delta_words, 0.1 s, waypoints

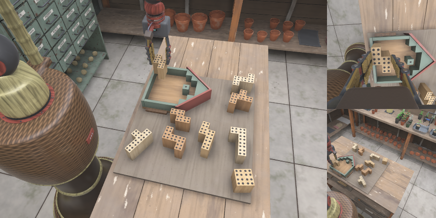R -54 637 761, 0 100 0, 97 0 -26, 52. Base. Camera 1646, -5 78 62, 100 6 0

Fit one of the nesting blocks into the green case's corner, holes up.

R left 1 down 3 away 5 tipaway 0 close 10 B500500500
